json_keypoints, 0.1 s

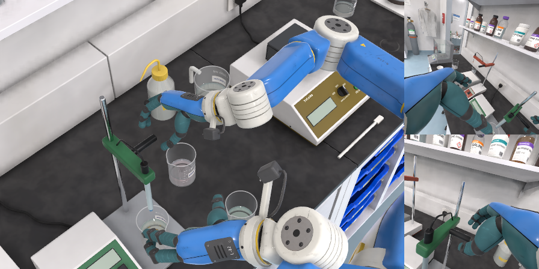R 586 75 312, 35 44 -83, 94 -18 31, 48, tips 15 15 125, 21 78 126, 4 77 125. L 364 270 464, 68 -41 -60, -44 -89 12, 96, tips 15 12 123, 21 -106 124, 4 -106 125. Camera 97 596 1192, 36 -51 -78, -82 -58 -1
{"right": {"points": [543.3, 23.1, 411.6, 553.9, 81.4, 301.9, 617.3, 69.5, 322.5], "thumb": [15.2, 14.7, 124.7], "index": [21.0, 77.8, 125.6], "middle": [4.2, 77.0, 125.4]}, "left": {"points": [282.0, 319.6, 536.4, 338.6, 218.3, 470.8, 389.1, 321.8, 457.1], "thumb": [15.1, 11.9, 123.1], "index": [21.2, -105.6, 124.3], "middle": [4.1, -106.1, 125.3]}}

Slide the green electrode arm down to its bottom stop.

{"right": {"points": [551.5, 31.7, 392.9, 565.9, 89.5, 284.5, 622.0, 78.9, 302.9], "thumb": [15.2, 18.7, 124.7], "index": [21.1, 71.8, 125.6], "middle": [4.2, 72.0, 125.4]}, "left": {"points": [281.7, 319.5, 536.4, 338.2, 218.2, 470.7, 388.9, 321.7, 457.3]}}
